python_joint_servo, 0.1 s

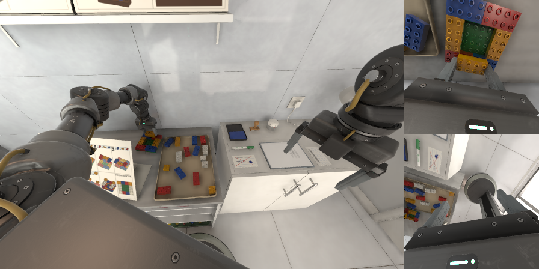R joints 135 24 -103 128 -68 36 -133, 381 -146 402, 0 0 -100, -51 -86 0, 110. L joints 80 50 -107 50 -67 11 108, 550 578 53, 0 0 -100, -26 97 0, 62. Torso joints 749. Base. Camera 124 31 685, 63 27 -73, 39 -92 0
right.servo_j([2.362, 0.420, -1.790, 2.239, -1.190, 0.634, -2.320])
right.gripper.move(0.110)
left.servo_j([1.402, 0.866, -1.866, 0.866, -1.169, 0.185, 1.890])
left.gripper.move(0.062)
torso.move(0.749)
base.move(0.000, 0.000, 0.000)

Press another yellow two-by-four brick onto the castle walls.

right.servo_j([2.365, 0.421, -1.789, 2.236, -1.191, 0.638, -2.323])
left.servo_j([1.391, 0.856, -1.866, 0.848, -1.161, 0.189, 1.885])
left.gripper.move(0.051)
